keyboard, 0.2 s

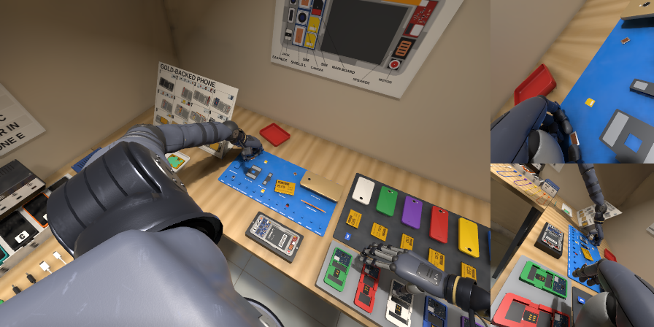R 361 627 129, -19 97 18, -70 -26 67, 96, tips 15 -12 123, 21 106 124, 4 106 125, -13 107 122, -28 104 102. L 30 720 612, -4 100 -2, -84 -4 -54, 7, tips 17 -31 106, 18 -63 107, 6 -43 74, -10 -40 66, -22 -39 59. Base. Head 51 51. Camera 716, 0 78 63, 100 0 0

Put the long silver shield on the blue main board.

L> d1 r2 x1 index 0 1 0 middle 0 0 -1 ring 0 0 -2 little 1 0 -2
